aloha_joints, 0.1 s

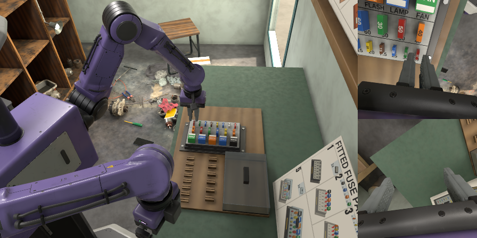R joints 140 6 55 78 115 98 -158, 489 2 293, 0 0 -100, 0 100 0, 94. L joints 159 17 -50 119 20 -40 59, 295 536 89, 0 0 -100, -95 -32 0, 14. Torso joints 749. Base. Camera 701 -223 905, -39 61 -69, 88 47 -7
[2.767, 0.302, -0.870, 2.085, 0.357, -0.698, 1.024, 0.15, 2.448, 0.098, 0.957, 1.368, 2.012, 1.709, -2.757, 1.00, 0.749, 0.000, 0.000, 0.000]

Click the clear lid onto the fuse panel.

[2.746, 0.266, -0.817, 2.071, 0.383, -0.726, 1.079, 0.36, 2.446, 0.099, 0.957, 1.367, 2.011, 1.709, -2.758, 1.00, 0.749, 0.000, 0.000, 0.000]
